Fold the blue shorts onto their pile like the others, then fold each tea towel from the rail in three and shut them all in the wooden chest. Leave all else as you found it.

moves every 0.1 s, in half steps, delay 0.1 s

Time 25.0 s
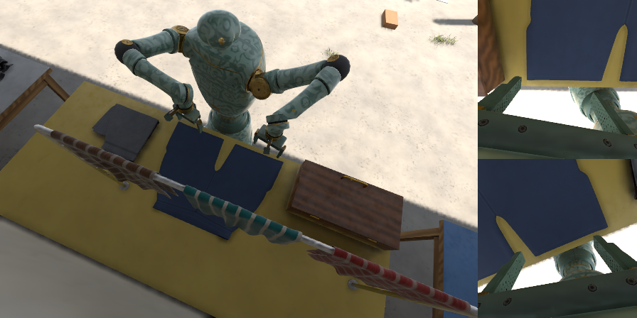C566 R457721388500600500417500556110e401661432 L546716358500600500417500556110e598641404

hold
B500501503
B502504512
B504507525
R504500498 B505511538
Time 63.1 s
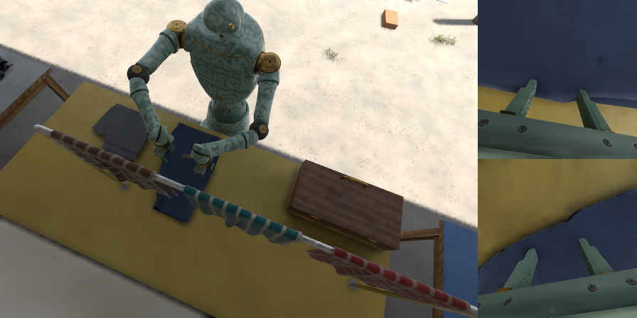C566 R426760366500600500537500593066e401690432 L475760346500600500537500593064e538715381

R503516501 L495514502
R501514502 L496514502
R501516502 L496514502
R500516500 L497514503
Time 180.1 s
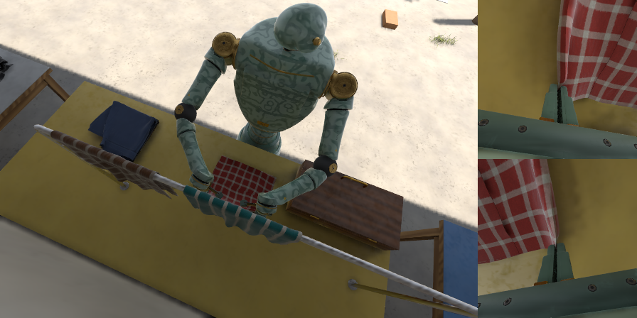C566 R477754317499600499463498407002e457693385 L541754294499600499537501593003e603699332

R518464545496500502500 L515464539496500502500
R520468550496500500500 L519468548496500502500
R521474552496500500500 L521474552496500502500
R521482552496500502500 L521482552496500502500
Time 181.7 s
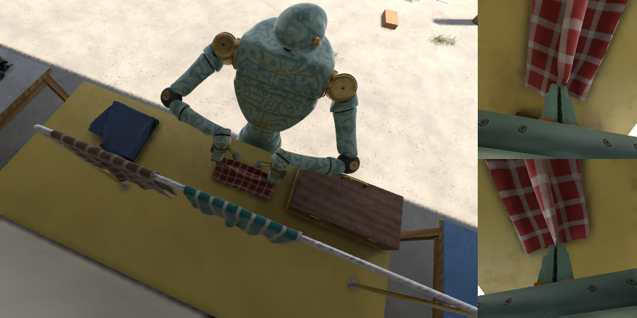C566 R493755355494599484464483408002e439696407 L556754332494599484536517592003e631705339

R510540522494500501500 L510538522495500502500
R506532515 L506530515
R503522512498500501500 L504522509496500502500
R502512505498500501500 L502510505
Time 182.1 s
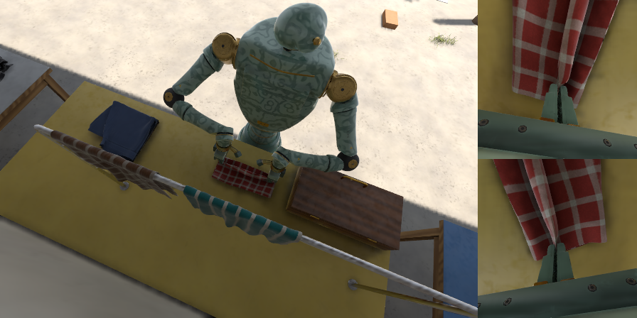C566 R494762360493598481464480409002e440701411 L558761336492598481536520591003e634710344

hold
hold
hold
R500502504500500500510 L501504502502500499510
R501506508502500499532 L502506505502500499531
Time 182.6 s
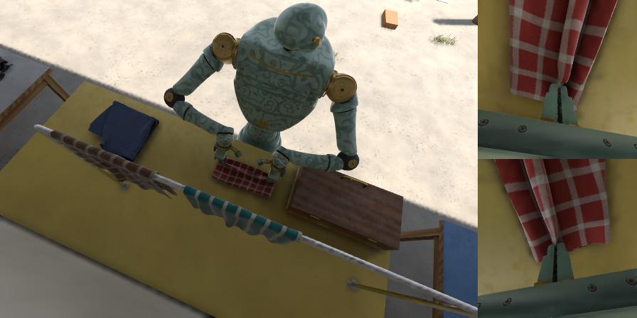C566 R495763360493598481464479409002e440702412 L558762336492598481536521591003e635710345

R506504513504500498500 L503502512504500498500
R506498515506500499507 L505496515504500498508
R505492511 L505492511504500498500
R502492505504500498500 L503492507504500498500
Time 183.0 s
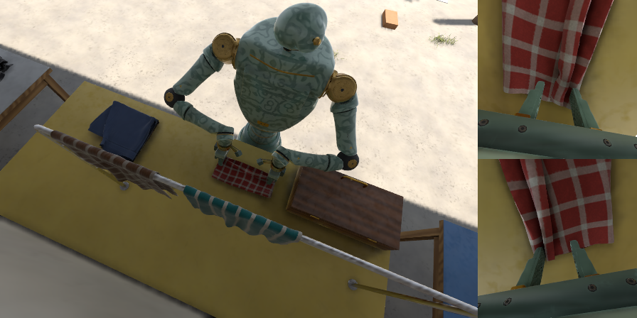C566 R495764362493598483464482409041e440703412 L558763338493598483536519591041e635710345

R502490504 L502490504
R501488502502500499504 L501488502502500499504
R501484502502500499500 L500486500502500499500
R501484502 L500486500502500499500
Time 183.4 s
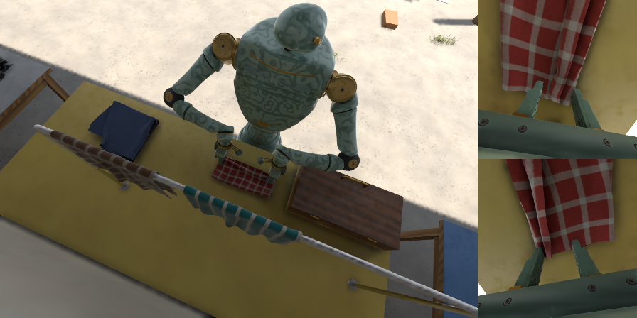C566 R496762363494599485464484408045e440701412 L559761339494599485536517592045e635710344

R499482503502500499500 L501484502502500499500
R498480501502500499505 L501482502502500499505
R500478500502500499500 L501480502502500499500
R501478502 L500480500502500499500
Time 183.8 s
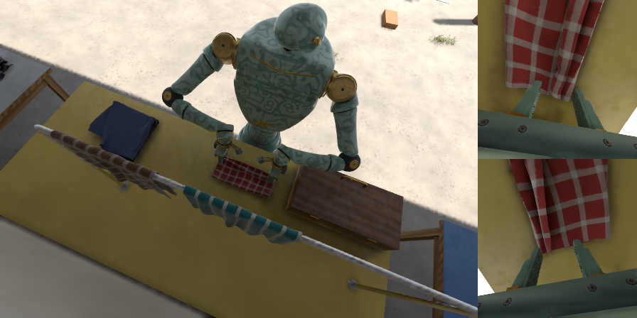C566 R496758363495599486463485408050e439699411 L559758339494599486537515592050e634708342

R501484502 L500486500
hold
R500500500
hold
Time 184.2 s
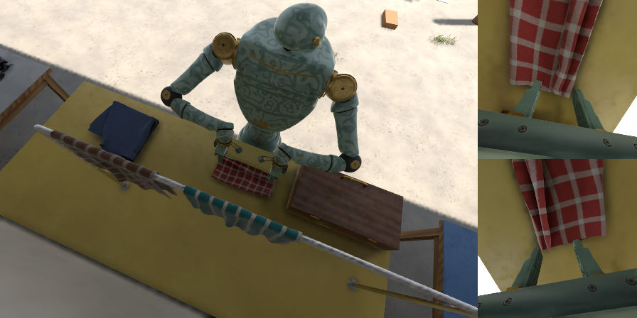C566 R496755363495599486463486408050e438698410 L559755339494599487537514592050e634707341

R502500499502500499500
R505500496 L496502500502500499500
R509500490502500499500 L488502499504500498500
R513504485504500498500 L481504496505500498500e475510498
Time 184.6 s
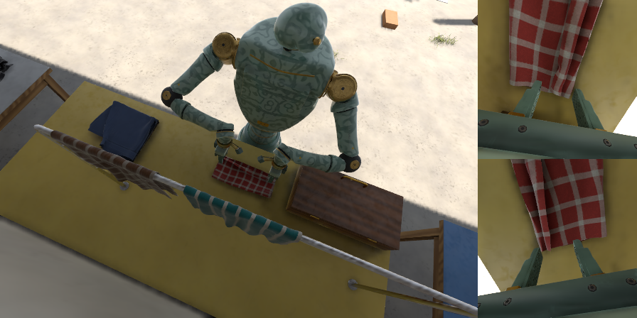C566 R496755363495599487463487408050e439698409 L558755339495599488537513592050e634707341

R518506481505500498500 L476508495505500498500e471510500
R522510480507500497500 L474512496507500497500
R524514481509500496500 L474514496507500497500
R520518485509500496500 L479516498507500497500
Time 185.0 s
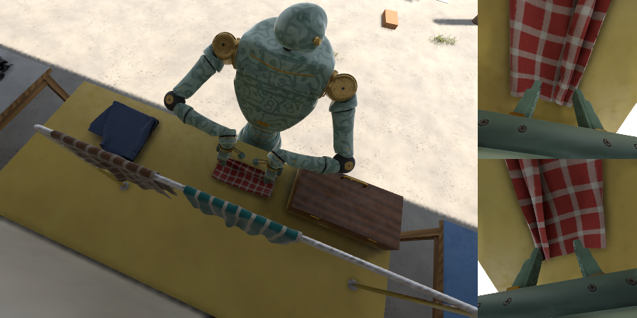C566 R500757359497600492463492407050e442699405 L553757338497600493537508593050e628708340

R517520490507500497500 L484518503507500497500
R514526496505500498500 L489522505507500497500
R511532500505500498500 L491526509506500499500
R508528503505500498500 L497524508504500500500
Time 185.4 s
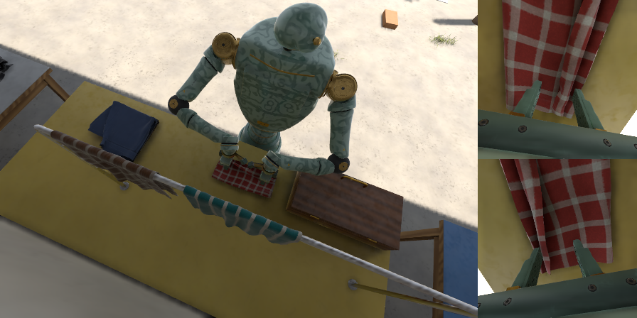C566 R503762357499600498463498407050e447701402 L550762338500600498537502593050e623710340

R508518508 L500516511504500498500
R509508516 L505506517
R511502526e500512511 L510502526
R514500536 L514502536
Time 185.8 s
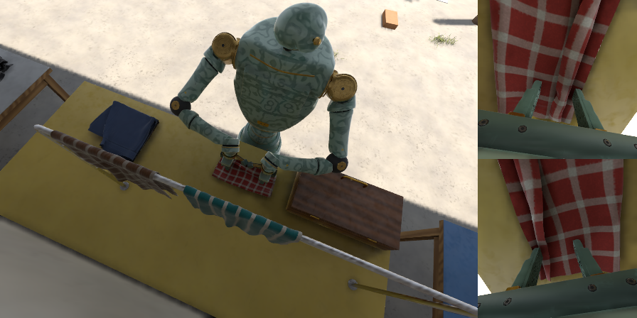C566 R505766359500600500463500407050e448703402 L550764341500600500537500593050e622711342

R515500539 L515500539
R513500540 L517500538
R515502539 L516500537
R515502539 L515500539
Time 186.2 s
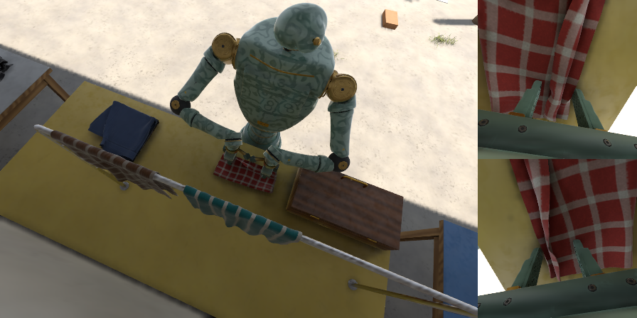C566 R508766367500600499463499407050e447705405 L554765349500600500537500593050e625712343

R515500539 L515500539
R513500534 L513500534
R511498524 L511500524
R506494513 L506496515500500500500
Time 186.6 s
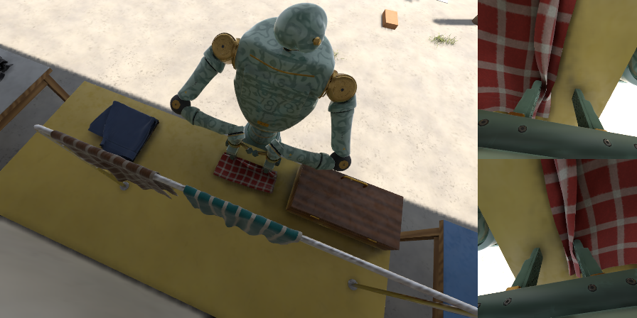C566 R511766374500600499463499407050e447707407 L556765356500600500537500593050e627713345

R502488505 L502490505
R501478502 L500478500e498496496
R500468500 L500470500
R498464501 L500466500
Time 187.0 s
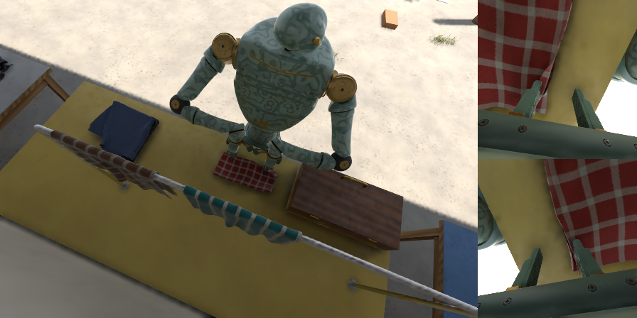C566 R512763375500600499463500407050e447706406 L557762357500600500537500593050e628713345

R499466503 L500468500
R500470500 L498472501
R500478500 L501480502
hold
